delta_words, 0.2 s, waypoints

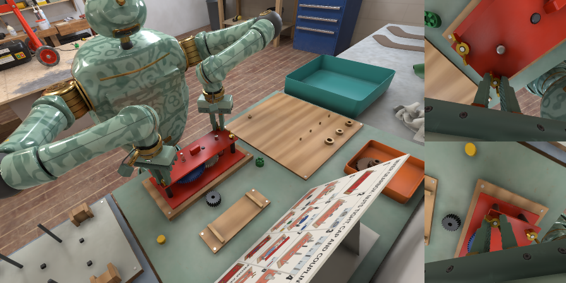R -202 486 400, 0 100 0, -96 0 26, 17. L -38 487 625, 0 100 0, -97 0 24, 17. Base. Camera 585, -8 66 74, 99 12 0

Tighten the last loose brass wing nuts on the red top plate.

R right 1 cw 1 open 40 L right 1 up 1 tipaway 0 open 31 B500500500
